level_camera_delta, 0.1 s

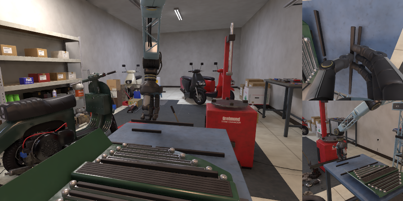R -19 241 856, -8 97 -24, 26 26 93, 3, tips 0 -8 173, 30 6 175, 0 19 178, -30 6 174. Camera 1142, 0 18 98, 100 2 0

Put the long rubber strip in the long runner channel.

R493500443499500499497t500515491i500489494m500500500r500488494
